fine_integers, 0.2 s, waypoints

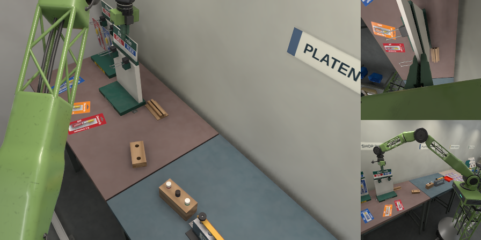R 1045 -82 1121, -8 10 -99, 61 -78 -13, 3. Base. Camera -131 -332 1844, 70 0 -72, 2 -100 1
104468,-8204,112093,-28550,-9817,688,345,0,0,0

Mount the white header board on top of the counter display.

104287,-7985,111859,-29105,-10014,315,0,-8,-8,-2
